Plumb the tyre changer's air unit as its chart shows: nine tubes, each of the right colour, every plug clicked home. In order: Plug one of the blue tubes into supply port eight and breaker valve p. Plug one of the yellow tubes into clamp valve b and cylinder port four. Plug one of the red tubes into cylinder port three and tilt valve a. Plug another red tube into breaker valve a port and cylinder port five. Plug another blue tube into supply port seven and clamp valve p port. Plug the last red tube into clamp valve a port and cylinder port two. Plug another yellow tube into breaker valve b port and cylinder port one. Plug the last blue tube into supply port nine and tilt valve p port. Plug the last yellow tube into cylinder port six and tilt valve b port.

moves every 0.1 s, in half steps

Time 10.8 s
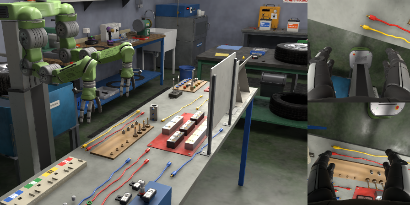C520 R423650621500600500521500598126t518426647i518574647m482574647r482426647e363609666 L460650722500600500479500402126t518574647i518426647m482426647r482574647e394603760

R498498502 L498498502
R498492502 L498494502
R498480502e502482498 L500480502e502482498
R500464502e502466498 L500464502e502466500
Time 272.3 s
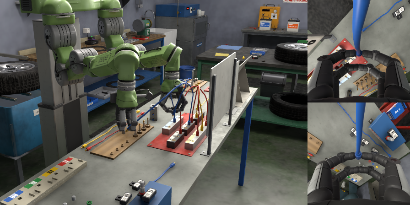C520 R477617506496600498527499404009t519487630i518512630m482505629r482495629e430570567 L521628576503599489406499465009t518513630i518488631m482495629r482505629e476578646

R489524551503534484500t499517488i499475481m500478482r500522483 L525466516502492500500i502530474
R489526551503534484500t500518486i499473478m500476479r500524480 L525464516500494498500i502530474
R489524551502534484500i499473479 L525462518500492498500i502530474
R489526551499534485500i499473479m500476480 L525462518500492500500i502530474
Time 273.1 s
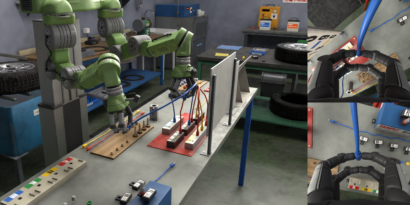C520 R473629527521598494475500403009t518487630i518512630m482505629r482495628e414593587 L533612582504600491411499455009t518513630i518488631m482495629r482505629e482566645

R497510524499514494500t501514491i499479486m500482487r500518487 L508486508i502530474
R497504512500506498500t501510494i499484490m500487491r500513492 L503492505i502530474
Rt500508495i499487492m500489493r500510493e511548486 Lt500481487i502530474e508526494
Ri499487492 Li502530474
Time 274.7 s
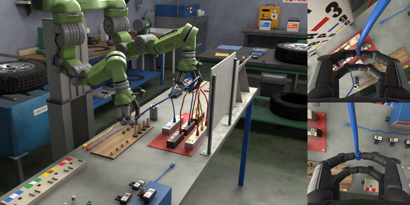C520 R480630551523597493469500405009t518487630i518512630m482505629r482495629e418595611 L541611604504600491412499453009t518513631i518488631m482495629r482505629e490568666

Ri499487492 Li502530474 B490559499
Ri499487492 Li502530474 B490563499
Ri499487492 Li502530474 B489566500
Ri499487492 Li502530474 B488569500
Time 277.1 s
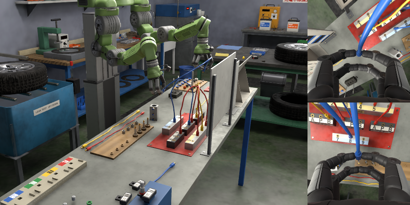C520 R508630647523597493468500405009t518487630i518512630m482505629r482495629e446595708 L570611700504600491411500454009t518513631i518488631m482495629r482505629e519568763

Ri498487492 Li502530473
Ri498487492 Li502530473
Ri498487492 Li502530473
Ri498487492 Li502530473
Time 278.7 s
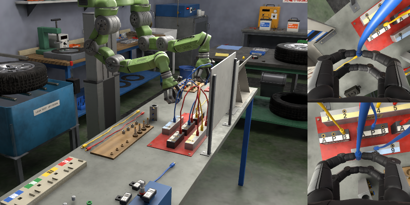C520 R533653670534591477444500417009t518487630i518512630m482505629r482495628e443607719 L575634709507599487412500452009t518513631i518488631m482495629r482505629e518586771

R543564475499492496500t500517487i498474479m500477481r500523481 L516542522i502530473
R517552479500488500500t499518487i498473479m500476480r500524480 L512532519498500498500i502530473
R501530488500490500500i498473479 L506516512498502498500i502530473
Ri498473479 L499502506i502530473
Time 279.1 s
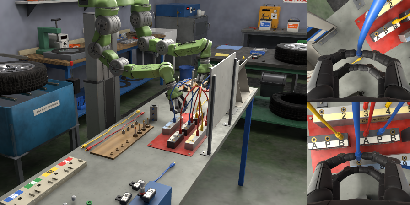C520 R539664666536591479449500414009t518487630i518512630m482505629r482495628e448611716 L579642712508599485412500452009t518513631i518488631m482495629r482505629e518591774

Rt501517488i498474480m500477482r500523482 Li502530473
Rt501514491i498478485m500482487r500518487 Li502530473
Rt501510494i498484489m500487491r500513491 Li502530473
Rt500508495i498487492m500489493r500510493 Li502530473
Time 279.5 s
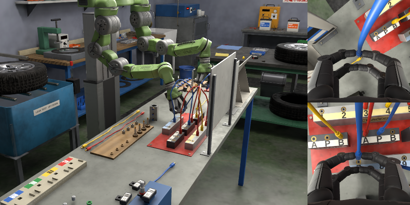C520 R539664666537591479450500414009t519487630i518512630m482505629r482495629e448611716 L578641712508598485412500452009t518513631i518488631m482495629r482505629e517591774

Ri498487492 Li502530473
Ri498487492 Li502530473
Ri498487492 Li502530472
Ri498487492 Li502530472
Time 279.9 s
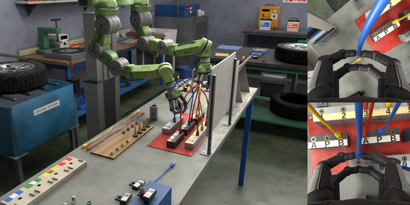C520 R539664666537591479450500414009t519487630i518512630m482505629r482495629e448611717 L579641712508598485412500452009t518513631i518488631m482495629r482505629e517591774

Ri498487492 Li502530472
Ri498487492 Li502530472
R498504502i498487492 Li502530472
R495516505i498487492 Li502530472
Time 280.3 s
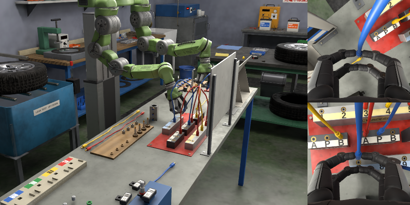C520 R539664666537591479450500414009t519487630i518512630m482505629r482495629e448611717 L579641712508598485412500452009t518513631i518488631m482495629r482505629e517591774

R490522506i498487492 Li502530472
R490518506i498487492 Li502530473
R490512506i498487492 Li502530473
R492510506i498487492 Li502530472
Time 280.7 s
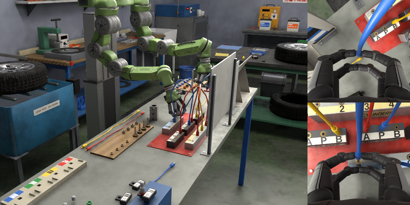C520 R538668667537591479450500414009t519487630i518512630m482505629r482495629e446612717 L579641712508598485412500452009t518513631i518488631m482495629r482505629e517591774

R495510505i498487492 Li502530472
R495508503i498487492 Li502530472
R493506505502500502500i499487492 Li502530472
R488504510506500510500t499510494i499484490m500487491r500513491 Li502530472
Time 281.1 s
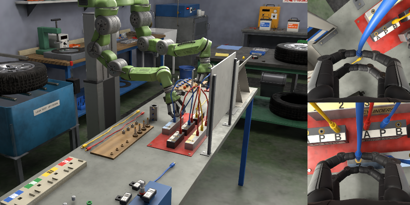C520 R537670667536591479450500414010t519487630i518512630m482505629r482495629e446612718 L579641712508598485412500452009t518513631i518488631m482495629r482505629e517591774

R483504513510500519500t499512493i499481488m500484489r500516489 Lt500482489i502530472
R483498513513500523500t499514491i499478485m500482486r500519486 Li502530472
R483500513516500528500t500516490i499476483m500479484r500521484 Li502530472
R490498508518500531500t500516489i499476483m500479483 Li502530472
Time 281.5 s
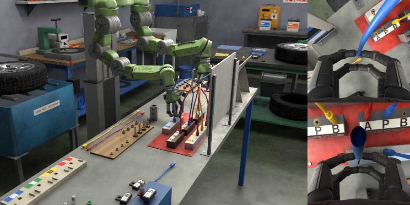C520 R533670669522597487449500414010t518487630i518513630m482505629r482495628e451609715 L579641712508598485412500452009t518513631i518488631m482495629r482505629e518591774

R495496505516500528500i499476483m500479484 Li502530472
R498498502t500517487i499473480m500477481r500523481 Li502530472
R498500502t501518487i499472479m500476480r500524480 Li502530472
Ri499472479 Li502530472
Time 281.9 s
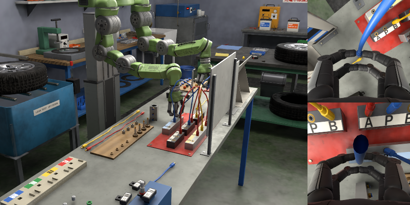C520 R533670669510599494449500414010t518487630i518513630m482505629r482495628e458605711 L579642712508598485412500452009t518513631i518488631m482495629r482505629e517591774

Ri499473479 Li502530472
Ri499473479 Li502530472
Ri499473479 Li502530472
Li502530472
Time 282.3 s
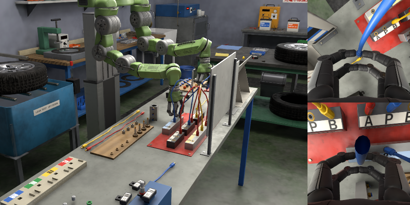C520 R533670670510599494449500414010t520487630i518513630m482505629r482495628e458605711 L578641712508598485412500452009t518513631i518488631m482495629r482505629e517591774

R500496502 Li502530472
R500492502 Li502530472
R500482502t499516489i499475482m500479483r500521483 Li502530472
R498474502t499513492i499480487m500483488r500517488 Li502530472
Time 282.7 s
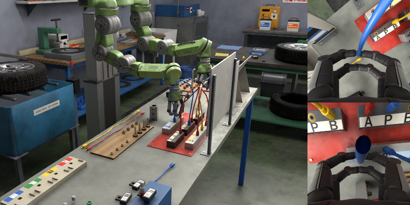C520 R533669670510599494449500414010t519487630i518513630m482505629r482495628e458605711 L579641712508598485412500452009t518513631i518488631m482495629r482505629e517591774

R498474502t499509495i499485492m500488493r500512493 Li502530472
R498480502t499508495i499487493m500490494r500510494 Li502530472
R500486502i499487492m500490493 Li502530472
Ri499487492 Li502530472
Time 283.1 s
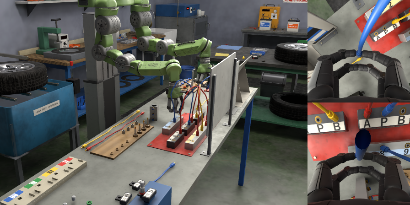C520 R532665670510599494449500414009t518487630i518513630m482506629r482495629e458603711 L578641712508598485412500452009t518513631i518488631m482495629r482505629e517591774

Li502530472
Li502530472
Li502530472
R502504500497500495500 Li502530472
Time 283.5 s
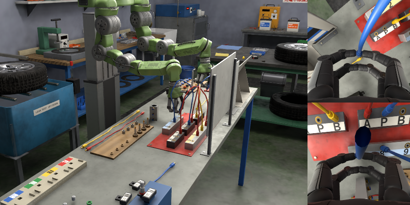C520 R533665670510599494449500414009t518487630i518513630m482506629r482495629e458603711 L579641712508598485412500452009t518513631i518488631m482495629r482505629e517591774

R507514497496500491500 Li502530472
R506518499495500493500 Li502530472
R502516500497500495500i499487492 Li502530472
R498512502i499487492 Li502530472
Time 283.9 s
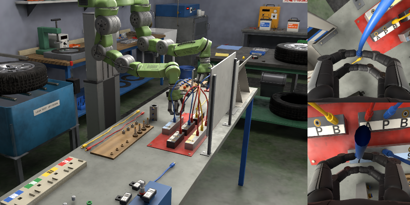C520 R534668669514599492449500414009t518487630i518513630m482506629r482495629e457605711 L579641712508598485412500452009t518513631i518488631m482495629r482505629e517591774

R495510503i499487492 Li502530472
R497504503i499487492 Li502530472
Ri499487492 Li502530472
R500498502i498487492 Li502530472
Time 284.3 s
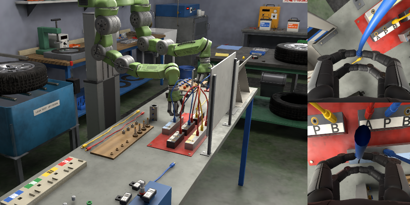C520 R534669669514599492449500414009t518487630i518513630m482506629r482495629e456606712 L579641712508598485412500452009t518513631i518488631m482495629r482505629e517591774

Ri498487492 Li502530472
Ri498487492 Li502530472
R498502502i498487492 Li502530472
R498506502i498487492 Li502530472
